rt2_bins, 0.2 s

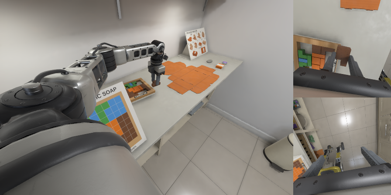R 366 -255 393, 0 0 -100, 0 -100 0, 110. L 520 460 119, 1 1 -100, -17 -99 -1, 38. Base. Head 49 42. Camera 96 62 500, 49 56 -67, 75 -66 0

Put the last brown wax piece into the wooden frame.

0 128 128 128 128 128 128 0 112 146 116 128 128 129 255 128 128 128 128 128
